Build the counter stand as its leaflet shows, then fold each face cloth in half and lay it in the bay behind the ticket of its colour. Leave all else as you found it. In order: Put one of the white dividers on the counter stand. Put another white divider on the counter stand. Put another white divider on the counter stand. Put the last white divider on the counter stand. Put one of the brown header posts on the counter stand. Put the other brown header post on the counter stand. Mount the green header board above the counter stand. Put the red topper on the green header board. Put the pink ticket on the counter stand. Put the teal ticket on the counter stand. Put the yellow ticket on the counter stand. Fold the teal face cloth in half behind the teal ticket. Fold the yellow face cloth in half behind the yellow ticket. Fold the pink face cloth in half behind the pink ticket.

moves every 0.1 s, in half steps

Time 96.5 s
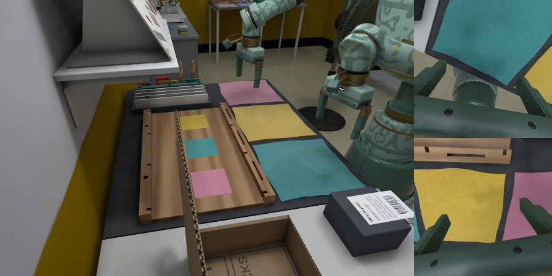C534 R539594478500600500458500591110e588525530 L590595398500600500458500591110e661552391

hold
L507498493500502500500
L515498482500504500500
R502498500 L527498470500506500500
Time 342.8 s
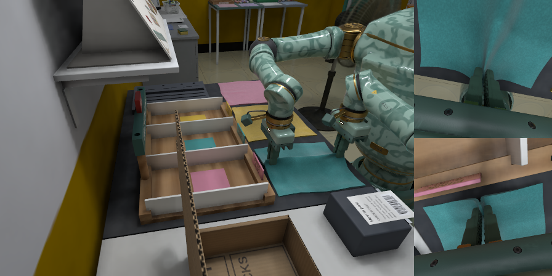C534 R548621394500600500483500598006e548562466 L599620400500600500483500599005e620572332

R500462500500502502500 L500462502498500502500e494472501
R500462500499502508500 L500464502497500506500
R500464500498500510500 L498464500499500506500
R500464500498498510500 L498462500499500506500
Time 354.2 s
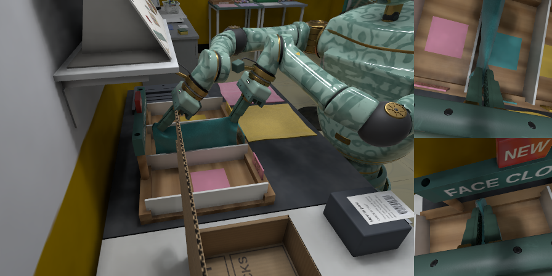C534 R468594398433573488483501598006e524555475 L519593407450586491482500598005e589568358

hold
hold
hold
hold
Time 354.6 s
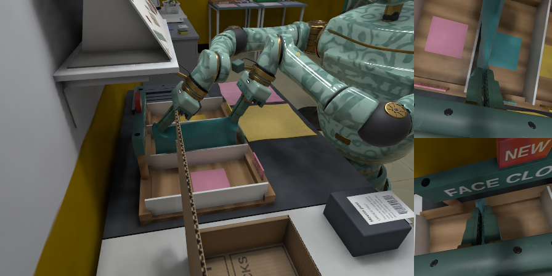C534 R468594398433573488483500598006e524555475 L519593407450586491482500598005e589568358

hold
hold
hold
hold
R502502500 L502502498500500498500
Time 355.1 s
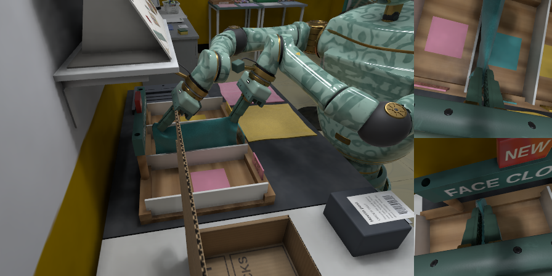C534 R468594398433573488483500598006e524555475 L519593407450586491482500598005e589568358

R502508498500500498500 L503508496
R503514496501500496500 L503514496500502498500
R502518498503500496500 L502518498501502496500
R501520506503500496500 L501520504501500496500
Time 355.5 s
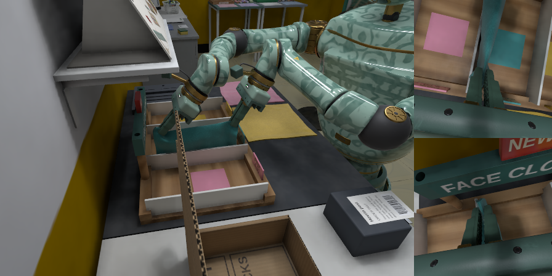C534 R468597398435575489483499598006e525557473 L519597406453588492483500599005e590569358

R498520512501500496500 L500518512
R498516516499500496500 L500516516500500498500
R497514518501500496500 L499516518501500496500
R497514522501500496500 L497514520
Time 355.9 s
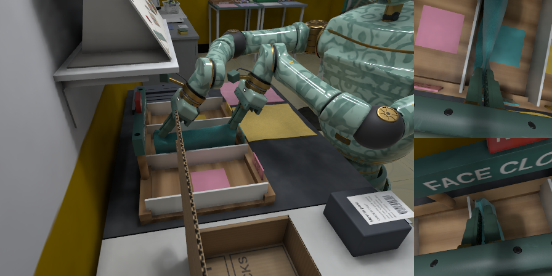C534 R468601401437577489483500598006e524559476 L518601409455589492483500599005e589571361

R499512522 L497512522500500498500
R499512522500500498500 L499512522
R497512522501500496500 L499512522500500498500
R497514520501500496500 L499512520
